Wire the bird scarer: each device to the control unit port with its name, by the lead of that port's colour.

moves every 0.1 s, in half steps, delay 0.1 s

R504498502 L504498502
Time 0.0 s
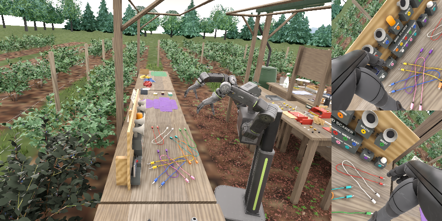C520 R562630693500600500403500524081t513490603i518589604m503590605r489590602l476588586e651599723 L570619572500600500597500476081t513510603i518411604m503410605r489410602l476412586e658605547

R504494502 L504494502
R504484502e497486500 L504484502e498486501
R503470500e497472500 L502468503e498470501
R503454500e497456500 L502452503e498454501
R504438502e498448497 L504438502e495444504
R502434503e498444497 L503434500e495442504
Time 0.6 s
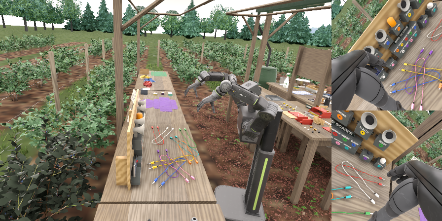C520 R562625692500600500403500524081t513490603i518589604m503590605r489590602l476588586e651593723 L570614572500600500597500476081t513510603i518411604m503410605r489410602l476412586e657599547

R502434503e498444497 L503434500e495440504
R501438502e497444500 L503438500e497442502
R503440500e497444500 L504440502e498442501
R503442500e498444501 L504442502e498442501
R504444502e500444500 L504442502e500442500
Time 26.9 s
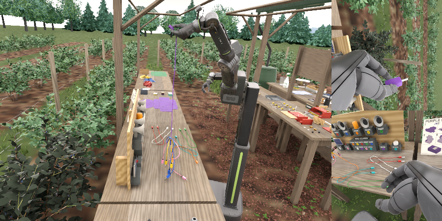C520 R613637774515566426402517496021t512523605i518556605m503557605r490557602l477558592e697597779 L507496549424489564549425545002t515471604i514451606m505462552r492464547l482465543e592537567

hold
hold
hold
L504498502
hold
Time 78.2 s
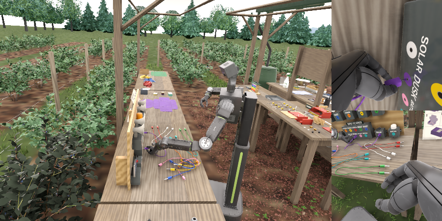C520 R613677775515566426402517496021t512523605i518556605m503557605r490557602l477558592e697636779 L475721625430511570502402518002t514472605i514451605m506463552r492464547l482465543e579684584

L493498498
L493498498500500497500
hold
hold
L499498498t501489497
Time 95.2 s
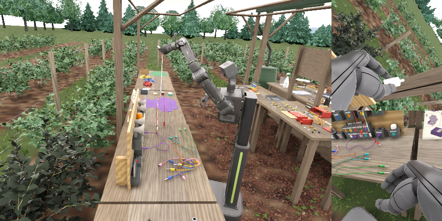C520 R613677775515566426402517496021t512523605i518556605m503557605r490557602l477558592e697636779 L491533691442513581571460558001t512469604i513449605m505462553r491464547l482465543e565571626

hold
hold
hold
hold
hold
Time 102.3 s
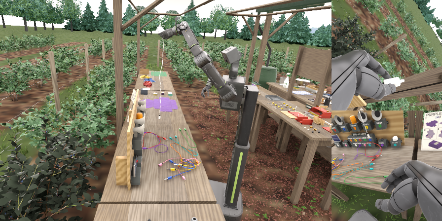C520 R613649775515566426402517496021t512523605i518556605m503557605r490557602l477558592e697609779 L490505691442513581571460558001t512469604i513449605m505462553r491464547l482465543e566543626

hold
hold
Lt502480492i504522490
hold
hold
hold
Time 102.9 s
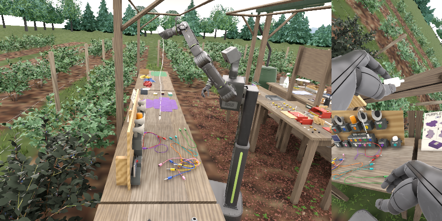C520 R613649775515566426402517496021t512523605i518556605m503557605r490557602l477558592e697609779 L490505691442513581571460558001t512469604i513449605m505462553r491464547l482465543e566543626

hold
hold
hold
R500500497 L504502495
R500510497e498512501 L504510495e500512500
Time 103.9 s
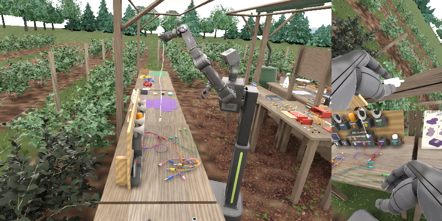C520 R613657775515566426402517496021t512523605i518556605m503557605r490557602l477558592e697617779 L491512691442513581571460558001t512469604i513449605m505462553r491464547l482465543e565551625

R502558496e498556501 L502558496t502483493i504518492e499558498
R502552496e500554500 L504552495t502486495i503515494e500556503
R500552497e498554501 L504552495t501491497i500510496r500499500e500556503
R500550497e498554501 L504552495t504491498e501556504
R500554497e498556501 L502554496t506491497e501556504
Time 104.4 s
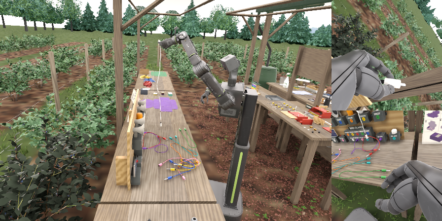C520 R613668775515566426402517496021t512523605i518556605m503557605r490557602l477558592e697627779 L491524691442513581571460558001t509470604i515450605m505462553r491464547l482465543e565562624

R502550499e500556500 L502550496i500510497e503554508
R503538498e502554499 L502540496e508548517
R503522498
Lt500490497
hold
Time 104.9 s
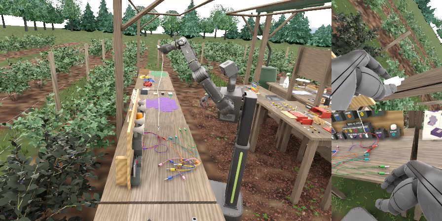C520 R613676775515566426402517496021t512523605i518556605m503557605r490557602l477558592e697636779 L490532691442513581571460557002t514470604i513449605m505462553r491464547l482465543e566570626

hold
hold
hold
hold
hold
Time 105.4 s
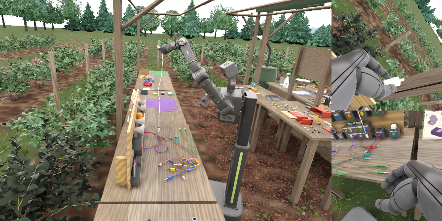C520 R613677775515566426402517496021t512523605i518556605m503557605r490557602l477558592e697636779 L490532691442513581571460558002t513470604i513449605m505462553r491464547l482465543e566570626

hold
hold
hold
L502500493
L506502481502502499500
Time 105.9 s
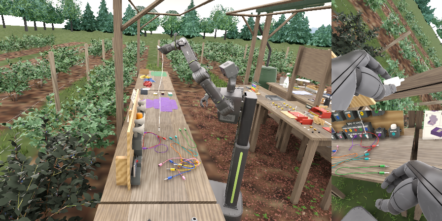C520 R613677775515566426402517496021t512523605i518556605m503557605r490557602l477558592e697636779 L491532691442513581571460558002t513470604i513449605m505462553r491464547l482465543e566570626

L508506464502506499500
L513514440503508498500
L519520418502512496500e492512393
L523530398502514496500t501489496i502512496e498520371
L532540383502516496500t501487496i503514495e509526356
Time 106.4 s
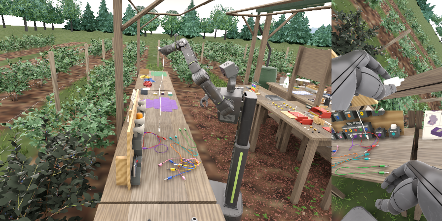C520 R613677775515565426402517496021t512523605i518556605m503557605r490557602l477558592e697636779 L493535680447513584574458553002t513470604i513449605m505462553r491464547l482465543e564572610

L538552371504514495500t501485495i503516494e518540344
L544562362504514495500t501483494i503518493e521556342
L544570359505512494500t502481493i502519492e526572345
L544580359505510494500t503479492i503521491e529586356
L539590366505508494500t504479491e536594368
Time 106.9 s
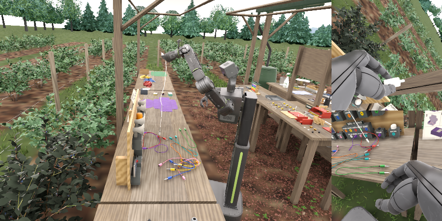C520 R613677775515565426402517496021t512523605i518556605m503557605r490557602l477558592e697636779 L500546657454511588577455546001t511469604i513449605m505462553r491464547l482465543e568583580

L534600372505506494500
L525610381504502492500
L520618390501500492500
L515626396500496490500
L513632400499494488500
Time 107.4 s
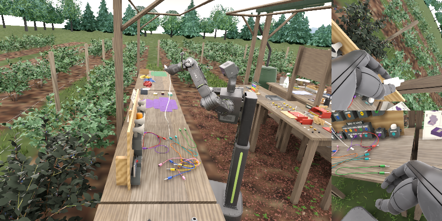C520 R613677775515566426402517496021t512523605i518556605m503557605r490557602l477558592e697636779 L506569631456510589575450543000t512469604i513449605m505462553r491464547l482465543e577604559

L511636404499490488500
L509636406498488487500
L510636410496486485500
L511636412495484484500
L511636414492482483500
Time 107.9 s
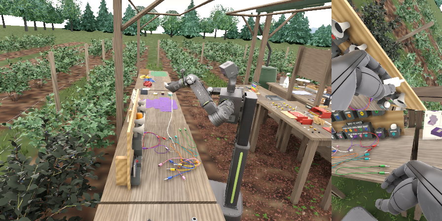C520 R613677774515566426402517496021t512523605i518556605m503557605r490557602l477558592e697636779 L507596613450515585567444549000t512469604i513449605m505462553r491464547l482465543e590623548

L511636414491480482500
L509636416490480480500e565564484
L510634417489478478500e565554486
L508634417489478478500e557548492
L506634418486478478500
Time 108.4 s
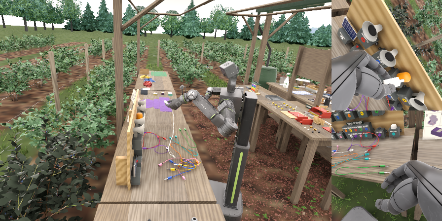C520 R613677774515566426402517496021t512523605i518556605m503557605r490557602l477558592e697637779 L508621597442526577553440560000t512469604i513449605m505462553r491464547l482465543e603635544

L502636419485476476500
L500636420485476476500
L499636418485476476500e532514499
L497634420485478476500e520508500
L496634418484478475500e510502500
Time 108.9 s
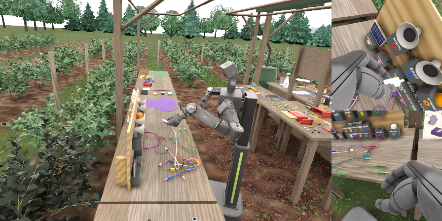C520 R613677774515566426402517496021t512523605i518556605m503557605r490557602l477558592e697637779 L508648581436542565534440572000t512469604i513449605m505462553r491464547l482465543e611639544

L492636416484478475500e500498500
L488638417482478476500
L483636418483478478500
L477634420483478480500
L470632420482478483500
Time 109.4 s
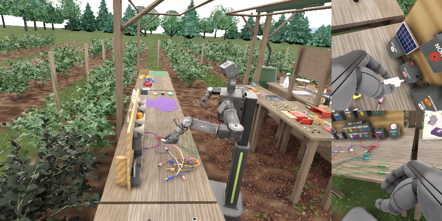C520 R613677774515566426402517496021t512523605i518556605m503557605r490557602l477558592e697636779 L505676564436558550513444582000t512469604i513449605m505462553r491464547l482465543e609637544

L460630420481478484500
L451630422480478487500
L444628425480478490500
Re499500498 L439624428480478493500e366486548
L436612438479478496500e368512561
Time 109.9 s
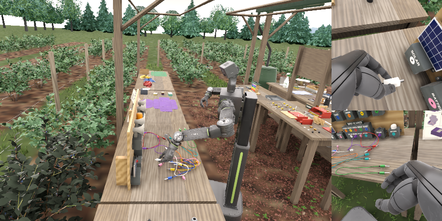C520 R613677774515566426402517496021t512523605i518556605m503557605r490557602l477558592e697636779 L496702548436569533496454589000t512469604i513449605m505462553r491464547l482465543e589631548

L436600448482480499500e382536566
L439580466486482501500e404548565
L446560478488484501500
L457534490
L466512498494492502500
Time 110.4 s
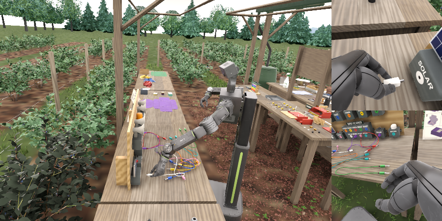C520 R613677774515566426402517496021t512523605i518556605m503557605r490557602l477558592e697636779 L484719538434573517484464592000t512469604i513449605m505462553r491464547l482465543e570638560

L477498502497496502500
L485494504t504486495i503515494
Lt503491497i502510496
hold
Li501510497
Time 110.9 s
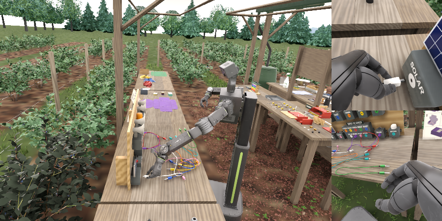C520 R613677774515566426402517496021t512523605i518556605m503557605r490557602l477558592e697636779 L480720538433573514482466592001t513470605i514449605m505462553r491464547l482465543e568639562

Lt501490497
hold
hold
hold
hold
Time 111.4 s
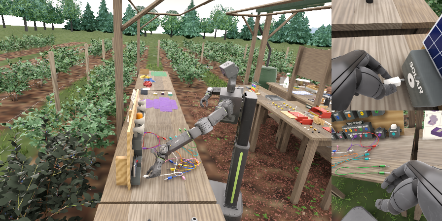C520 R613677774515566426402517496021t512523605i518556605m503557605r490557602l477558592e697636779 L480720538433573514482466592002t513470605i514449605m505462553r491464547l482465543e567639562

L503496500
hold
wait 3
L493500500501508504500
L486502501500516507500
L484502499499516506500
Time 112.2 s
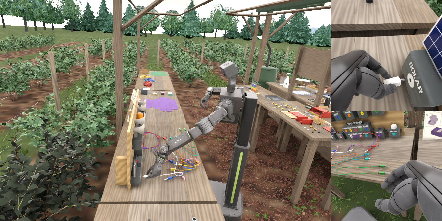C520 R613677774515566426402517496021t512523605i518556605m503557605r490557602l477558592e697636779 L480720538433572516484465593002t513470605i514449605m505462553r491464547l482465543e568640562

L489502498
L492502499
L492504499
L493502500500498500500
L493498500
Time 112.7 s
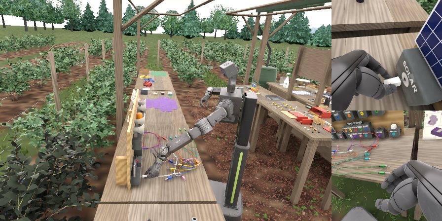C520 R613677774515566426402517496021t512523605i518556605m503557605r490557602l477558592e697636779 L477720538432571519490466593002t513470605i514449605m505462553r491464547l482465543e566641564

L494494499500494500500
L494494502
L496496501502496499500t501489496i501512496
Lt502487495i502514495
Lt503485495i503516494
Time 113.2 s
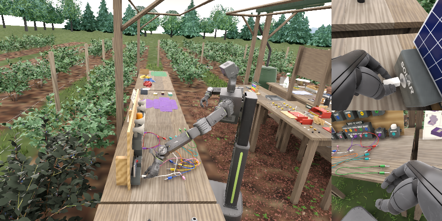C520 R613677774515566426402517496021t512523605i518556605m503557605r490557602l477558592e697636779 L476720538432571518488465593001t512469604i513449605m505462553r491464547l482465543e565641565

Lt503483494i503518493
Lt503482493i503520492
Lt504480492i504521491
Lt504477490i504524489
L495498504499496498500t504474487i503527486
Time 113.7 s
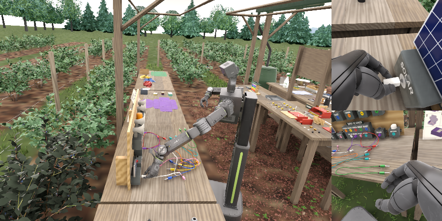C520 R613677774515566426402517496021t512523605i518556605m503557605r490557602l477558592e697636779 L476720538432572518487465593000t512469604i513449605m505462553r491464547l482465543e565641565

L492498503499492498500t504476489i505525489
L488498504500490497500t505473487i505527487
L484498505500490497500i505527486
L481498504500490497500
L481498504500490497500
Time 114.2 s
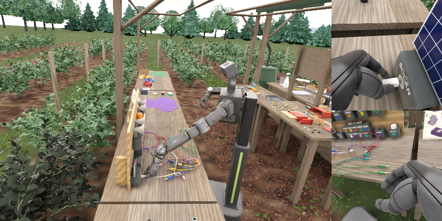C520 R613677774515566426402517496021t512523605i518556605m503557605r490557602l477558592e697636779 L475720538433573514482466592000t509467604i513448606m505462553r491464547l482465543e562643568

L480500503500492497500
L481500502
hold
L487502502500498500500t511475488i505528486
hold
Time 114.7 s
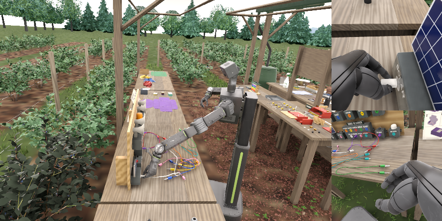C520 R614677775515566426402517496021t512523605i518556605m503557605r490557602l477558592e697636779 L473719538434574511477466591000t506466603i513449605m505462553r491464547l482465543e560644571

hold
hold
L503502500
L513500498t510481492i503521491
L513500498t503493498i501508498
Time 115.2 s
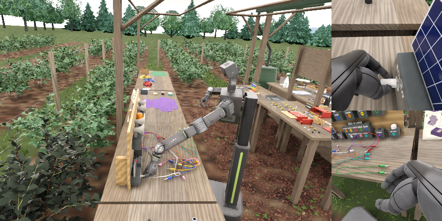C520 R614677775515566426402517496021t512523605i518556605m503557605r490557602l477558592e697636779 L474719538434574510476466591000t507467603i514449605m505462553r491464547l482465543e561643570

L510498497t498500500i499499500
Lt497501500
Lt498501499i498498499
Lt499501499i499498499
Lt500506499i499495499m500500501r500501501l500501501
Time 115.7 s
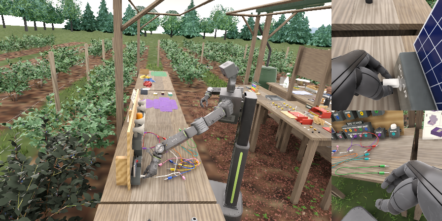C520 R613677775515566426402517496021t512523605i518556605m503557605r490557602l477558592e697636779 L475719538434574510476466591003t506470604i514447605m505462553r491464547l482465543e562642568

Lt504508500i499496500m500501505
Lt506508501i500498501m500502506r500502505l501502504
Lt505504501i500501500m500501506r500501503l500501503
L502496499t503501501m500501503r500501506l501501505
L505478494i500501500m500500502
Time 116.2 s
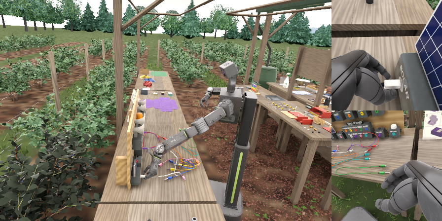C520 R613677774515566426402517496021t512523605i518556605m503557605r490557602l477558592e697636779 L475719537434574510476466591012t511478604i513443605m505464559r491466551l482467546e562642568

L516458488500502500500m500500502r500501504l501500503
L540448487500506497500r500500502
L568450491501510494500m500500502l500500501
L600462507500516490500
L624472525500522487500m500499501
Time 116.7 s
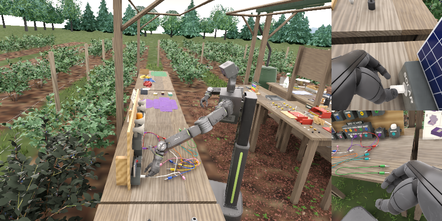C520 R613677774515566426402517496021t512523605i518556605m503557605r490557602l477558592e697636779 L481712536436576512478467592011t512477605i513443606m505464561r492466555l482467550e572635558

L637482552496532485500m500499501
L637488579495540486500
L620494610490548487500
L598498634490556490500
L570504653488560494500
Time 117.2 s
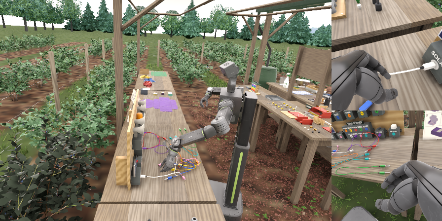C520 R613677774515566426402517496021t512523605i518556605m503557605r490557602l477558592e697636779 L506710549447582523498472596011t512477605i513443606m506463562r492466555l482467550e593630547

L547508665489564498500
L529510671488564504500
L520514673490564507500
L518518674492562513500
L518522674496560518500e432522529
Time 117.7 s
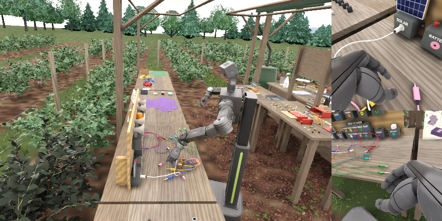C520 R613677774515566426402517496021t512523605i518556605m503557605r490557602l477558592e697636779 L514712581459584535538481591011t512477605i513443606m506463562r492466555l482467550e590631548

L523526670497558522500e428528537
L526528668498556524500e424536545
L531530657501550524500e432548546
L534530645502546523500e440554547
L533526623504538522500e456556541
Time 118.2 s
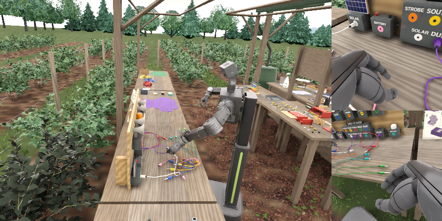C520 R613677775515566426402517496021t512523605i518556605m503557605r490557602l477558592e697636779 L519717615462579548570491570011t512477605i513443606m506463562r492466555l482467550e576639556

L529520601504532519500e468552537
L522514573504522515500e479542528
L517508550503516510500e489530518
L512504529
hold
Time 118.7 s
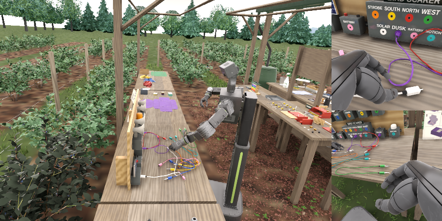C520 R613677775515566426402517496021t512523605i518556605m503557605r490557602l477558592e697636779 L523720632463574556583499556011t512477605i513443606m506463562r492466555l482467550e571647561

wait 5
L500500497
hold
L500500497
L500500497
hold
hold
L501498512500502500500
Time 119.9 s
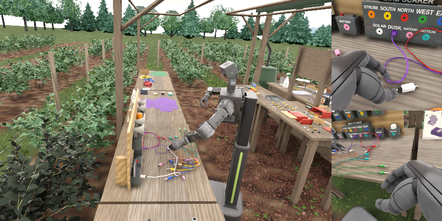C520 R613677775515566426402517496021t512523605i518556605m503557605r490557602l477558592e697636779 L523721633463574556583499555011t512477605i513443606m506463562r492466555l482467550e571647561

L501498524500506500500e498514507
L498502541500512500500
L499508548500516500500
L498514544500516500500
L498520534
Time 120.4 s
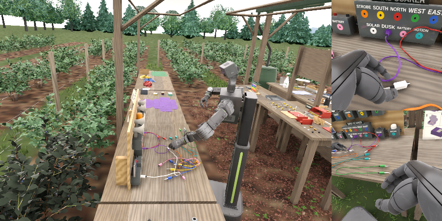C520 R613677775515566426402517496021t512523605i518556605m503557605r490557602l477558592e697636779 L523721640467574558587499550011t512477605i513443606m506463562r492466555l482467550e569650564

L500520520e497522512
L500516510e503522508
hold
hold
L494500495
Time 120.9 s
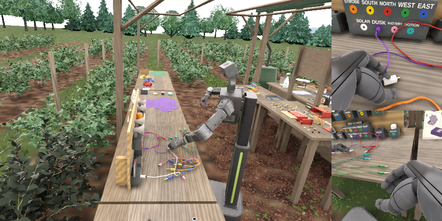C520 R613677775515566426402517496021t512523605i518556605m503557605r490557602l477558592e697636779 L523725643469574559588499547011t512477605i513443606m506463562r492466555l482467550e569654566

L486500491
L478500487
L475498484
L476498485
L480500487
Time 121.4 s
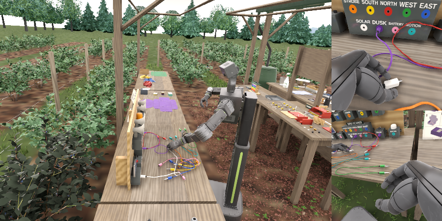C520 R613677775515566426402517496021t512523605i518556605m503557605r490557602l477558592e697636779 L519725642469574560588499547011t512477605i513444606m506463562r492466555l482467550e569653565

L490504493
L496510495
L500516497e505516504
L502520499e508520504
L502520499e510522503
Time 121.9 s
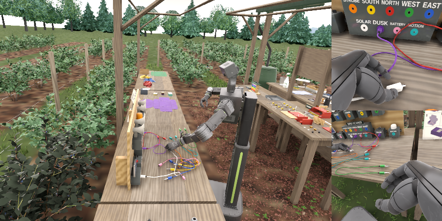C520 R613677775515566426402517496021t512523605i518556605m503557605r490557602l477558592e697636779 L517727640469574560588499547011t512477605i513444606m506463562r492466555l482467550e569654566

L502516499e508520504
hold
hold
hold
L502500499t501497500i500503500
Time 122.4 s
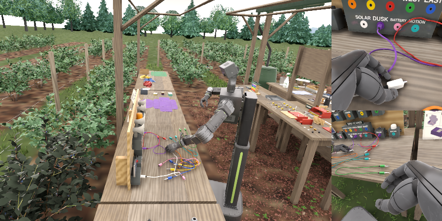C520 R613677775515566426402517496021t512523605i518556605m503557605r490557602l477558592e697636779 L517729640469574560588499547011t512477605i513444606m506463562r492466555l482467550e570656566

Lt501495500i500506500
hold
Lt500495500i500506500
Lt500495500i501506500
Lt500499500i501504500
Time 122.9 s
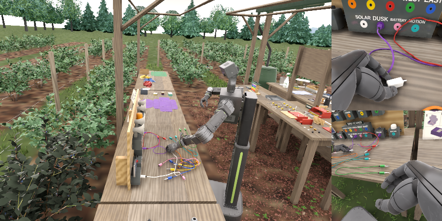C520 R613677775515566426402517496021t512523605i518556605m503557605r490557602l477558592e697636779 L517729640469574560588499547004t513473605i513449606m505463562r492466555l482467550e570656566

Lt501491497i502511496m500500499
Lt501482493i503519492m500500497r500500497l500500498
Lt502476490i504523489l501500498
Lt502476491m500500497
Lm500500497r500500498l501499498
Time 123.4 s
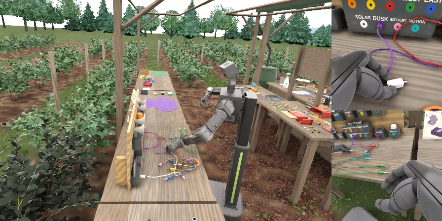C520 R613677775515566426402517496021t512523605i518556605m503557605r490557602l477558592e697636779 L517729640469574560588499547001t512472604i513452606m506463560r492466553l482467548e570656566

Li504522490r500500498
Lm500500497r500500498l500500498
hold
Lm500500497r500500498l500500498
hold
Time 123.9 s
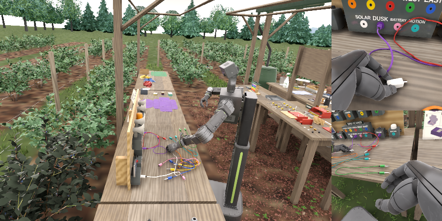C520 R613677775515566426402517496021t512523605i518556605m503557605r490557602l477558592e697636779 L517729640469574560588499547001t512471605i514452606m506463555r492466550l482466545e570656566

L498496504
L494494512m500499498r500499498l500499498
L490490520
L488486527
L484472529502500499500
L483456528505498496500
